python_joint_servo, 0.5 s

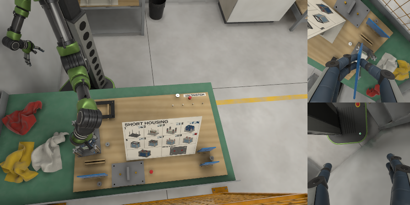R joints 1 -28 84 0 -96 -1, 128 -221 789, 0 0 -100, 100 0 0, 126, tips 0 -75 146, 12 74 147, -12 74 147. L joints 53 30 81 37 -96 114, 478 637 1135, -2 1 -100, 93 -37 -2, 0, tips 0 9 144, 12 -8 146, -12 -8 147. Torso joints 843. Base. Camera 538 953 2075, -39 -15 -91, -49 87 7
right.servo_j([0.012, -0.491, 1.461, -0.007, -1.667, -0.010])
right.gripper.move(0.126)
right.move_thumb(0.000, -0.075, 0.146)
right.move_index(0.012, 0.074, 0.147)
right.move_middle(-0.012, 0.074, 0.147)
left.servo_j([0.918, 0.515, 1.411, 0.650, -1.683, 1.998])
left.gripper.move(0.000)
left.move_thumb(0.000, 0.009, 0.144)
left.move_index(0.012, -0.008, 0.146)
left.move_middle(-0.012, -0.008, 0.147)
torso.move(0.843)
base.move(0.000, 0.000, 0.000)

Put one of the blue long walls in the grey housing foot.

right.servo_j([0.010, -0.490, 1.461, -0.006, -1.667, -0.009])
left.servo_j([0.911, 0.462, 1.435, 0.676, -1.951, 1.658])
left.move_thumb(0.000, -0.018, 0.127)
left.move_index(0.012, 0.015, 0.133)
left.move_middle(-0.012, 0.017, 0.133)
